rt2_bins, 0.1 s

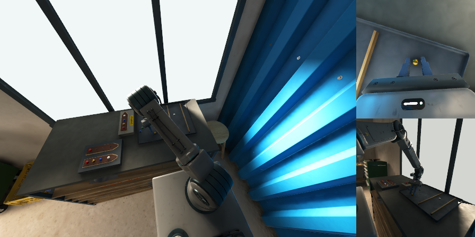R 516 184 23, -44 -17 -88, -37 93 1, 27. Base. Camera -1 132 769, 62 -15 -77, -24 -97 0

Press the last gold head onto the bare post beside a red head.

0 129 128 129 132 116 128 191 128 128 128
